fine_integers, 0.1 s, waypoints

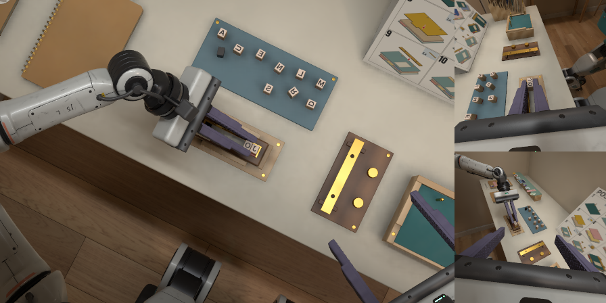R 391 -78 252, 42 69 -59, 85 -53 -1, 128. L 426 151 57, 2 -76 -65, -100 -2 0, 14. Base. Camera 306 126 1303, 8 4 -100, 46 -89 0
39061,-7827,25224,-21538,-11964,-10849,12800,42622,15089,5742,17245,-16894,8021,1435,0,0,0

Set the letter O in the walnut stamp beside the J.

39070,-7829,25215,-21539,-11963,-10847,12800,42618,15086,5699,17300,-16896,8061,1786,49,-8,5
